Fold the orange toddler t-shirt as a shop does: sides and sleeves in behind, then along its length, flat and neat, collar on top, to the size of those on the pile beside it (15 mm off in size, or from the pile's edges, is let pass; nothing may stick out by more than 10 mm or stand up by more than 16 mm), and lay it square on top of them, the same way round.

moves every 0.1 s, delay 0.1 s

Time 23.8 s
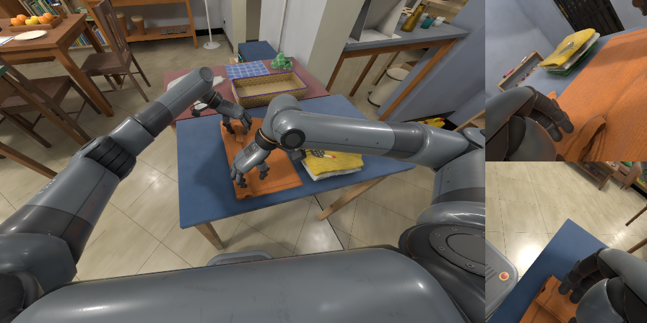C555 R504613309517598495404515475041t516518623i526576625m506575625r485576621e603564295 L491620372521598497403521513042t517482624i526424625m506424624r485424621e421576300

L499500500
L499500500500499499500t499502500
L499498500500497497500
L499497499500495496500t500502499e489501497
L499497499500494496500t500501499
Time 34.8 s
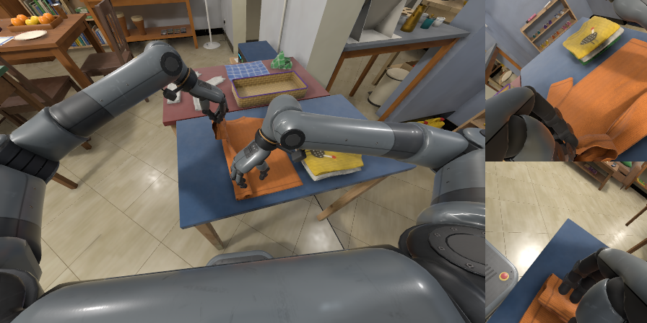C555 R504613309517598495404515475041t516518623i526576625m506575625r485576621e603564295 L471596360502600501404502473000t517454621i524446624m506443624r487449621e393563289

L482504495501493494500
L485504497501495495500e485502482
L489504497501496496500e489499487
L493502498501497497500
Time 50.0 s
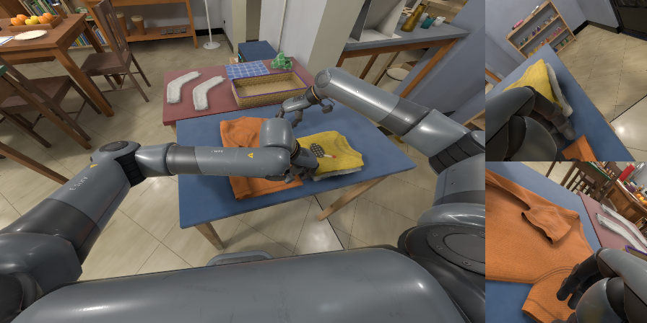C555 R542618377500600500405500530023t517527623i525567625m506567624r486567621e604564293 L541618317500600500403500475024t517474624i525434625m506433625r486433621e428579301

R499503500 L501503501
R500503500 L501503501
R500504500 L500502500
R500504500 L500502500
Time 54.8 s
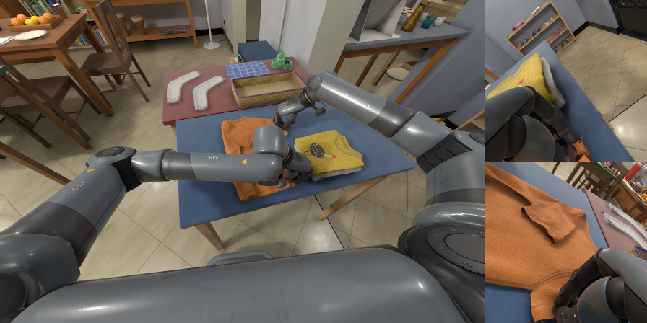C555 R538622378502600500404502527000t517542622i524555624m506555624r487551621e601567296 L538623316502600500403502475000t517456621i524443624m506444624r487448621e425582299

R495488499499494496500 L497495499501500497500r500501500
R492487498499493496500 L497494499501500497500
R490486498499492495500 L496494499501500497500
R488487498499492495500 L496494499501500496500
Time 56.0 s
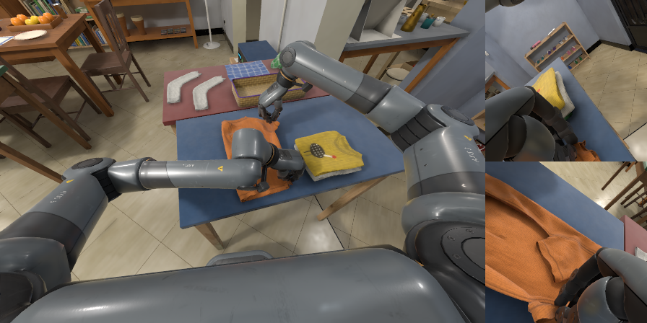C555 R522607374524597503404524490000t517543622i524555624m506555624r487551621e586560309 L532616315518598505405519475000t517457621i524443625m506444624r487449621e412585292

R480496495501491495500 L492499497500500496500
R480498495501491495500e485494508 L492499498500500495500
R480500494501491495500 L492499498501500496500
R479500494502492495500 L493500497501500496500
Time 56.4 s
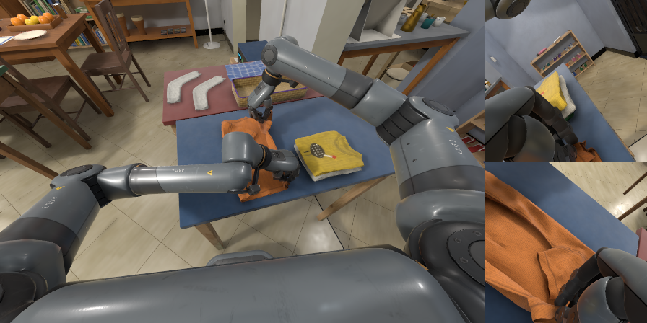C555 R515606372531595507407531479000t517543622i524555624m506555624r487551621e581559312 L529616314524597506406525476000t517457621i524443625m506444624r487449621e408587289

R480502494502492495500 L493501497501500496500
R481504495502491495500 L493502498501500496500
R482505495502491495500 L493502498501500496500
R483506495502491495500 L493502498501500496500
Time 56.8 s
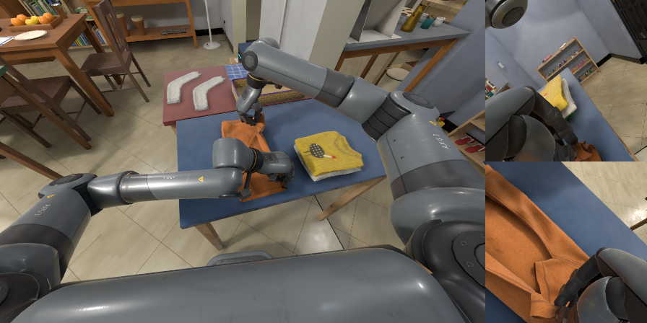C555 R505607370537592515414540467000t517543622i524555624m506555624r487551621e572558316 L526616313530595508408531476000t517457621i524443625m506444624r487449621e402589283

R484508495502491495500 L494503498501500496500
R485509496502491495500 L495504498501500496500
R487509496502491495500 L494504498501500496500
R488510496503491496500 L495504499501500496500
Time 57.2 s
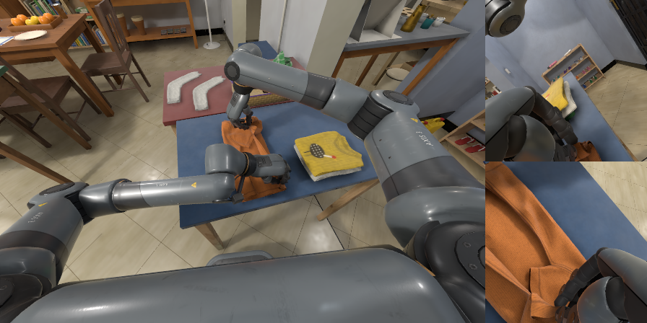C555 R500610368541589522422546458000t517543622i524555624m506555624r487551621e567559317 L524617312535593509410537477000t517457621i524443625m506444624r487449621e399591279

R490510496503492496500 L496504499501500496500
R493509497503493496500 L497504499501500496500
R494508497502494497500 L498504499501500497500
R495507498502494498500 L498504499501500498500
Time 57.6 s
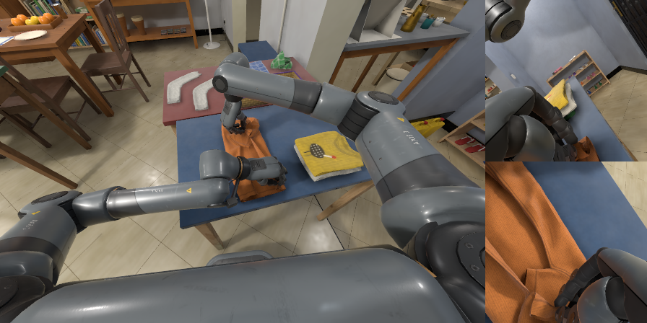C555 R495615367543585530431553451000t517543622i524555624m506555624r487551621e562560318 L522619311541591510412542477000t517457621i524443625m506444624r487449621e396592275

R497507499502495498500 L499503500500500498500
R498505499501497498500 L499502500500500498500
R498504499501497498500
R499503499 L500501499500500499500
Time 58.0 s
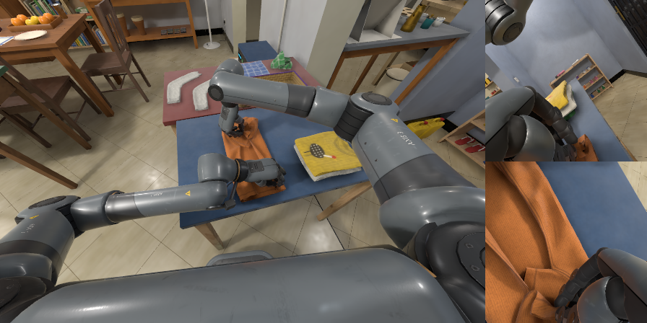C555 R494618366544582536436557448000t517543622i524555624m506555624r487551621e560561318 L521620311544589511414545478000t517457621i524443625m506444624r487449621e395593273

hold
L500501500
R500500500500499500500
hold
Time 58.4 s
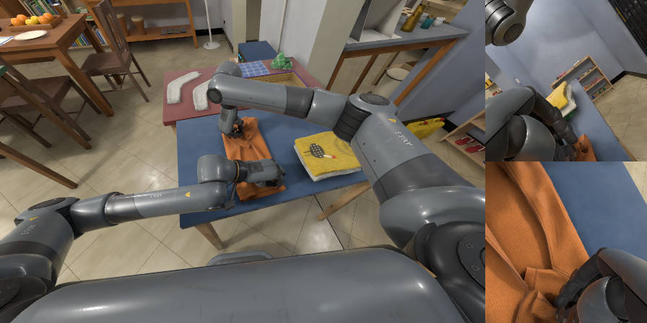C555 R494618366544582537437557447000t517543622i524555624m506555624r487551621e560561318 L522621311545589511414546478000t517457621i524443625m506444624r487449621e395594272

R500500500500500500500
hold
R500500500500499500500
R499500499500498500500
R498500498500496500500
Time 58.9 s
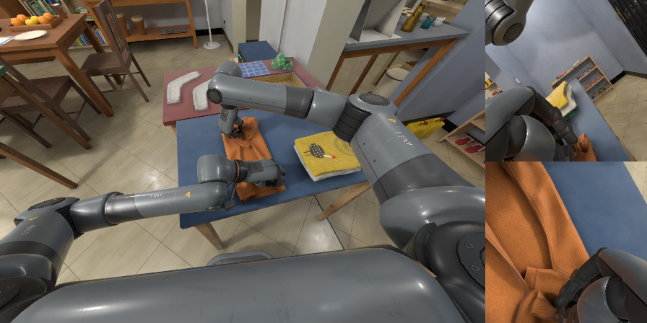C555 R494618366544582537438557447000t517543622i524555624m506555624r487551621e560561318 L522621311545589511414546478000t517457621i524443625m506444624r487449621e395594272

R497500497500494500500
R497501497500493500500
R497501497500493500500
R496501497500493500500
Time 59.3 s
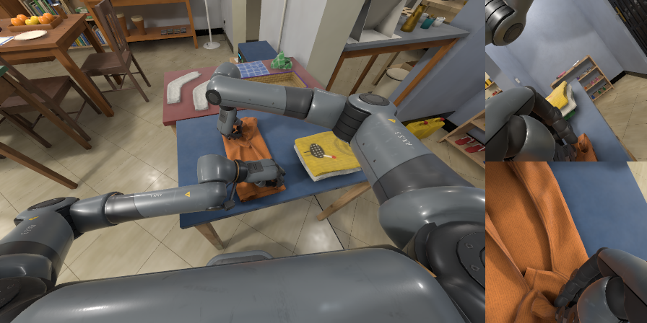C555 R492619365540582541443557442000t517543622i524555624m506555624r487551621e560561318 L522621311545589511414546478000t517457621i524443625m506444624r487449621e395594272

R496501496500493500500
R497500496500494500500
R497500497500494500500
R498500498500495500500
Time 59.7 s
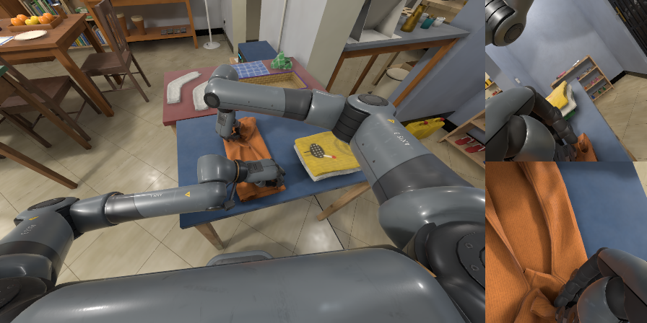C555 R491619364536582545449557436000t517543622i524555624m506555624r487551621e560561318 L522621311545589511414546478000t517457621i524443625m506444624r487449621e395594272

R499500499500497500500
hold
R500500500
hold
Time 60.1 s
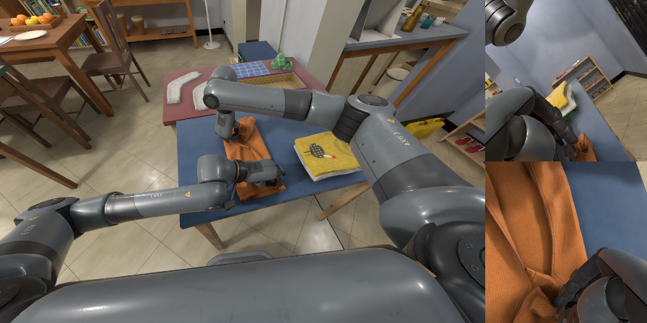C555 R490619363534582546452557434000t517543622i524555624m506555624r487551621e560561318 L522621311545589511414546478000t517457621i524443625m506444624r487449621e395594272

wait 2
R500501500 L500500499
R501501501500501500500 L500500499501500499500
R501501501500502500500 L500501498
R501501501
R501501501500501500500
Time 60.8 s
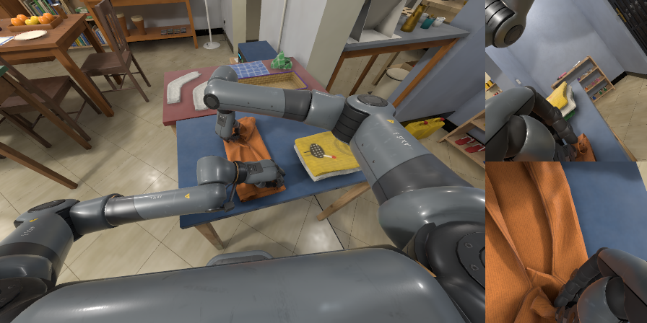C555 R490619364535582546451557435000t517543622i524555624m506555624r487551621e559562318 L522621311545588512414547478000t517457621i524443625m506444624r487449621e395594271

R501499501t501507497i500494498m500499499r500503500 L500499500t501494497i499508497m500501499r500497500
R500497502t500498500i500500499m500502500r499506500 L500498500t500502501i500502499m500498500r499494500
R500496503t500487502i501509501m500509501r499508499 L501497500t500513502i501493500m500492501r499489500
R500496502t500491502i500505501m500504501r499506500 L501497500t500510502i500496500m500496501r499493500
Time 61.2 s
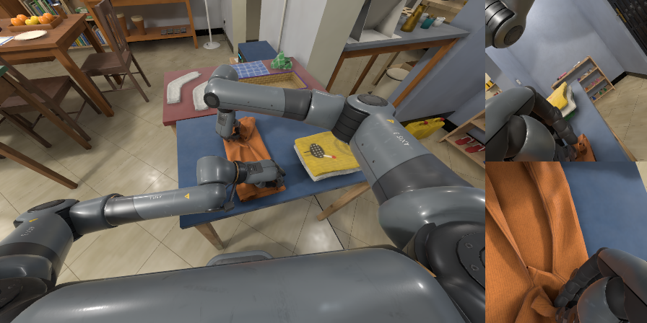C555 R491619365535582546450557435000t516541622i524556624m506557624r487555621e559561318 L522620311545588512414547478000t517458622i524443624m506443624r487445621e395594271

R499496501t500488502i501509501m500507501r499509500 L500497500t500514502i501491501m500492501r499491500
R499497501t500496501i500503500m500502500r500505501 Lt500505501i500498500m500498500r500497500
R498498501t500492500i501507500m500507500r499508500 L498499499t500507500i501494500m500493500r499493500
R498498501t500499500i500501500m500501500r500502500 L498499499t500501500i500499500m500499500r500499500
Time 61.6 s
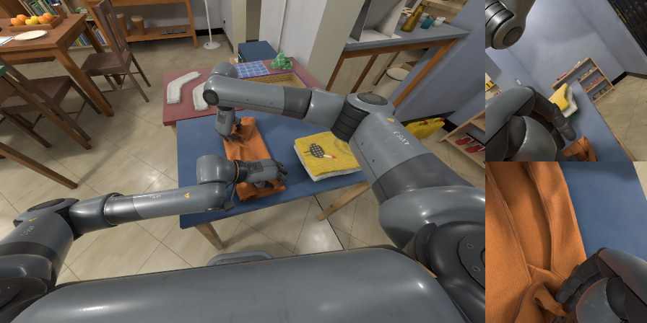C555 R490618365535582546450557435018t517530624i525564625m506564625r486564621e559561318 L522619311545588512414547478019t517471624i525436625m506436625r486436621e395594272

R498498500t500494500i500505500m500506500r499506500 L498499500t500506500i501494500m500494500r499494500
R498498500i500504500 L498499500t500504500
hold
hold
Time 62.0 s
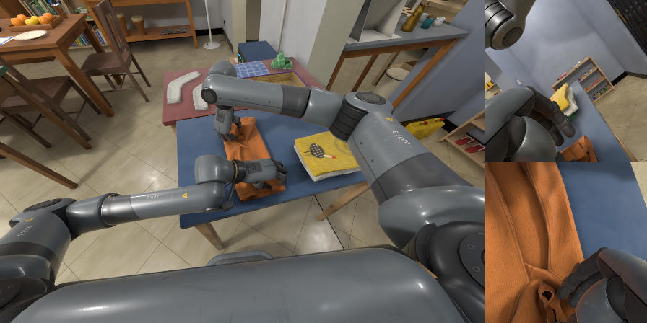C555 R489617366535582546450557435029t517524624i526570625m506570625r485570621e558560319 L521619311545588512414547478030t517476624i526430625m506430624r485430621e394593271

hold
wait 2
R501500500499501500500 L501499500500500501500
R501499501498502501500 L502499500499500502500
R501497502497504503500e502497500 L503499500498500504500
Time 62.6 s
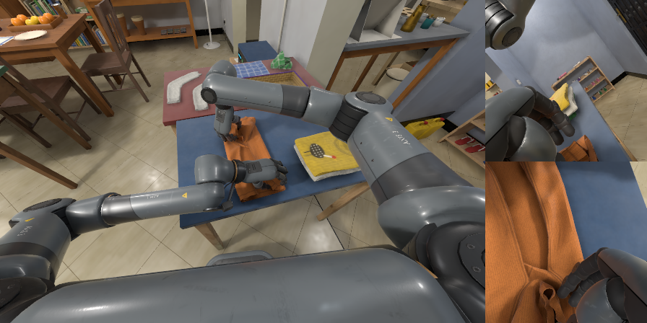C555 R490617366535582545450557435031t517523624i526570625m506570625r485570621e558560319 L521619311545589512414546478031t517477624i526429625m506429625r485429621e394593272

R501496503496506505500 L504499500497500507500
R501496504495507506500 L505498501496500510500
R501496504494509507500 L505498501496501511500
R502497505493510508500 L505499501496501511500
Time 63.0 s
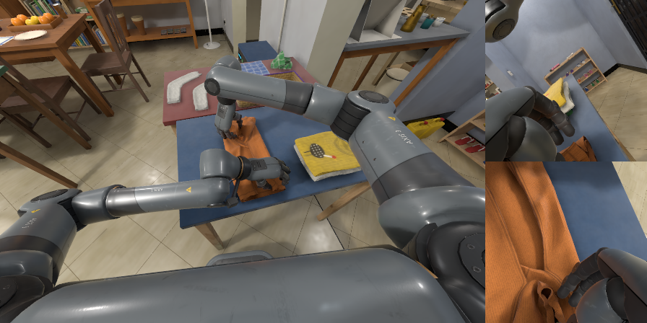C555 R490615367533587537441550436031t517523624i526570625m506570625r485571621e559560319 L522619311536593508410537476031t517477624i526429625m506429625r485429621e397591278

R502497505493510508500i500499500m500499500 L504499500495500512500
R502498505493510508500 L504499500495501512500
R502499505493510508500 L503499501495501512500
R502499505493510508500t500501500 L502500501496500511500
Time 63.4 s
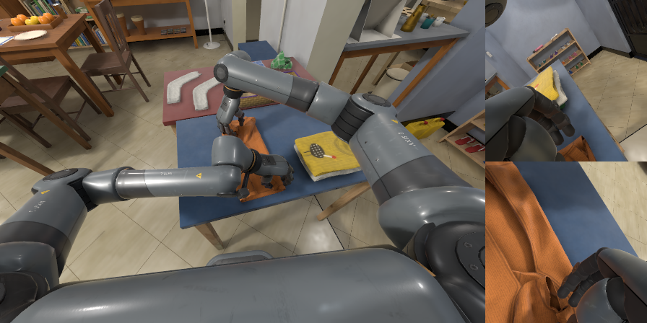C555 R490614368527594523427535442030t516523624i526570625m506570625r485571621e560561318 L523618311519598501405519475031t517477624i526429625m506429625r485429621e403584287

R502500504493510508500 L502501500496500511500
R502502504495509508500 L501502500495500511500
R502504504496509508500 L501502500496500511500
R502505504496508507500 L501502501497500510500
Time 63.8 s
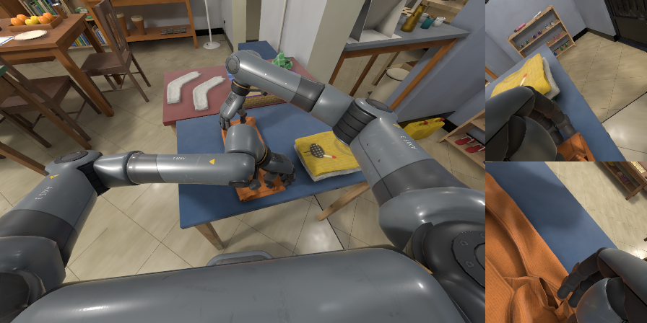C555 R491615370518598510416521451029t517524624i526570625m506570625r485571621e562564317 L524619311503600493403501475031t517477624i526429625m506429625r485429621e410579295

R501507503497508507500 L500502501497500508500
R501507503497507506500 L500501500498500505500
R501507502498505505500 L500501500499500503500
R500505501499503503500 L499500499499500502500
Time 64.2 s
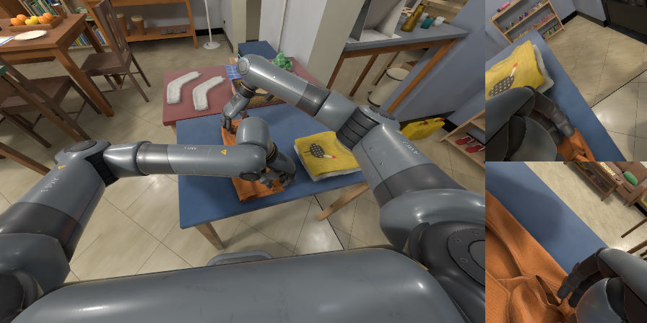C555 R491617371508600503409509460029t517524624i526570625m506570625r485571621e565567316 L523620311491599489404488475031t517477624i526429625m506429625r485429621e415575298

R500503500499502502500t500501500i500499500r500497500 L498500499
Rt501507498i500496499m500498499r501493500 L496500499
Rt501513497i499493498m500496499 L494500498
Rt502518495i499490497m500495498 L492500498
